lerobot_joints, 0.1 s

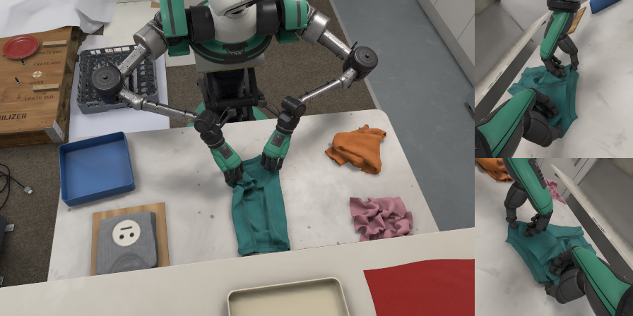R joints 95 52 -88 116 58 -54 36, 544 -82 17, 2 0 -100, 82 57 1, 21, tips 15 30 124, 21 65 125, 4 67 125, -13 63 122, -28 65 110. L joints 83 48 -76 117 57 -61 30, 523 55 17, 0 0 -100, -77 64 0, 20, tips 15 -29 124, 21 -63 124, 4 -65 125, -13 -61 122, -28 -63 110. Torso joints 121. Base. Camera 1155 -194 1093, -52 11 -85, 18 98 2
{"right_j1.pos": 94.7, "right_j2.pos": 52.2, "right_j3.pos": -88.0, "right_j4.pos": 115.5, "right_j5.pos": 57.9, "right_j6.pos": -54.1, "right_j7.pos": 36.4, "right_grip.pos": 22, "right_thumb_x.pos": 15.0, "right_thumb_y.pos": 29.8, "right_thumb_z.pos": 124.4, "right_index_x.pos": 21.0, "right_index_y.pos": 65.2, "right_index_z.pos": 124.9, "right_middle_x.pos": 4.2, "right_middle_y.pos": 66.5, "right_middle_z.pos": 124.9, "right_ring_x.pos": -12.5, "right_ring_y.pos": 62.7, "right_ring_z.pos": 122.1, "right_little_x.pos": -27.9, "right_little_y.pos": 64.7, "right_little_z.pos": 109.5, "left_j1.pos": 83.4, "left_j2.pos": 48.4, "left_j3.pos": -75.8, "left_j4.pos": 116.8, "left_j5.pos": 56.8, "left_j6.pos": -60.7, "left_j7.pos": 30.1, "left_grip.pos": 21, "left_thumb_x.pos": 15.4, "left_thumb_y.pos": -29.2, "left_thumb_z.pos": 123.8, "left_index_x.pos": 20.8, "left_index_y.pos": -63.3, "left_index_z.pos": 124.5, "left_middle_x.pos": 4.2, "left_middle_y.pos": -64.9, "left_middle_z.pos": 124.8, "left_ring_x.pos": -12.9, "left_ring_y.pos": -60.8, "left_ring_z.pos": 121.8, "left_little_x.pos": -28.0, "left_little_y.pos": -62.7, "left_little_z.pos": 109.7, "t1.pos": 121.0, "forward.pos": 0.0, "left.pos": 0.0, "turn_left.pos": 0.0}

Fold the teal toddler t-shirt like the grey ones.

{"right_j1.pos": 94.6, "right_j2.pos": 52.0, "right_j3.pos": -88.2, "right_j4.pos": 115.2, "right_j5.pos": 58.2, "right_j6.pos": -54.2, "right_j7.pos": 36.2, "right_grip.pos": 29, "right_thumb_x.pos": 15.0, "right_thumb_y.pos": 26.1, "right_thumb_z.pos": 124.6, "right_index_x.pos": 21.1, "right_index_y.pos": 67.7, "right_index_z.pos": 125.1, "right_middle_x.pos": 4.2, "right_middle_y.pos": 68.0, "right_middle_z.pos": 125.2, "right_ring_x.pos": -12.5, "right_ring_y.pos": 69.0, "right_ring_z.pos": 122.1, "right_little_x.pos": -27.8, "right_little_y.pos": 70.4, "right_little_z.pos": 109.5, "left_j1.pos": 83.3, "left_j2.pos": 48.2, "left_j3.pos": -76.0, "left_j4.pos": 116.4, "left_j5.pos": 56.7, "left_j6.pos": -60.7, "left_j7.pos": 30.0, "left_grip.pos": 29, "left_thumb_x.pos": 15.4, "left_thumb_y.pos": -26.0, "left_thumb_z.pos": 124.8, "left_index_x.pos": 20.8, "left_index_y.pos": -67.8, "left_index_z.pos": 125.5, "left_middle_x.pos": 4.1, "left_middle_y.pos": -68.5, "left_middle_z.pos": 125.8, "left_ring_x.pos": -12.8, "left_ring_y.pos": -68.5, "left_ring_z.pos": 121.8, "left_little_x.pos": -27.0, "left_little_y.pos": -70.2, "left_little_z.pos": 109.6, "t1.pos": 120.6, "forward.pos": 0.0, "left.pos": 0.0, "turn_left.pos": 0.0}
